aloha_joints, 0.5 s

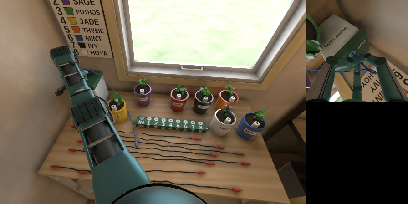R joints -40 70 40 0 -101 11, 647 443 225, 66 38 -65, 58 30 76, 2, tips 0 -4 142, 10 6 150, -11 6 150. Torso joints 580. Base. Head 6 48. Camera 108 9 712, 66 7 -75, 11 -99 0
[-0.690, 1.220, 0.706, -0.006, -1.756, 0.186, 0.02, 0.000, -0.004, 0.142, 0.010, 0.006, 0.150, -0.011, 0.006, 0.150, 0.580, 0.000, 0.000, 0.000, 0.113, 0.845]

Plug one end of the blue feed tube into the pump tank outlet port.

[-0.689, 1.210, 0.694, -0.002, -1.735, 0.187, 0.15, 0.000, -0.004, 0.142, -0.024, -0.013, 0.119, 0.023, -0.013, 0.118, 0.580, 0.000, 0.000, 0.000, 0.113, 0.845]
